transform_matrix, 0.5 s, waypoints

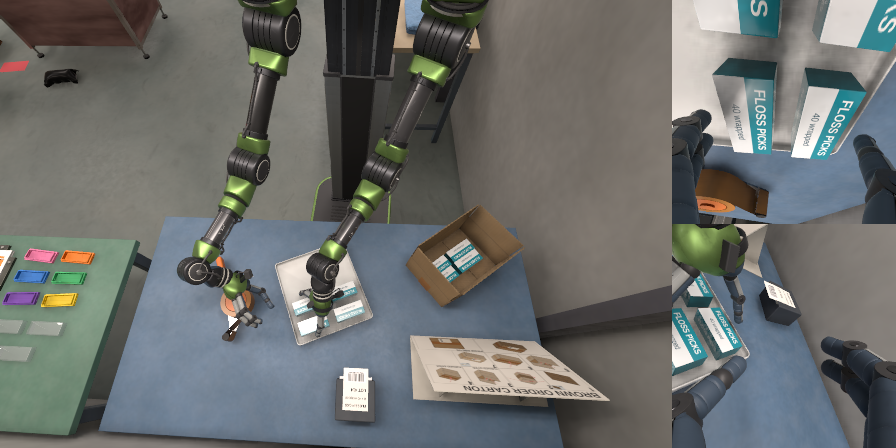R 750 -206 967, 55 76 -36, 70 -17 70, 68, tips 0 -44 146, 12 42 147, -12 42 147. L 714 -76 839, 17 -32 -93, 88 47 0, 126, tips 0 74 146, 12 -73 147, -12 -73 146. Base. Camera 863 56 1910, -41 -8 -91, -12 99 -3
right matrix: -0.464 0.697 0.546 0.750 0.633 -0.170 0.755 -0.206 0.619 0.696 -0.362 0.967; gripper: 0.068; thumb: 0.000 -0.044 0.146; index: 0.012 0.042 0.147; middle: -0.012 0.042 0.147
left matrix: -0.434 0.885 0.171 0.714 0.825 0.466 -0.320 -0.076 -0.363 0.002 -0.932 0.839; gripper: 0.126; thumb: 0.000 0.074 0.146; index: 0.012 -0.073 0.147; middle: -0.012 -0.073 0.146
base: 0.000 0.000 0.000

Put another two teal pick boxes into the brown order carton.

right matrix: -0.464 0.698 0.546 0.750 0.633 -0.170 0.755 -0.206 0.620 0.696 -0.363 0.967; gripper: 0.069; middle: -0.012 0.041 0.147
left matrix: -0.433 0.885 0.172 0.714 0.825 0.466 -0.319 -0.075 -0.363 0.003 -0.932 0.815; thumb: 0.000 0.074 0.145; index: 0.012 -0.074 0.146
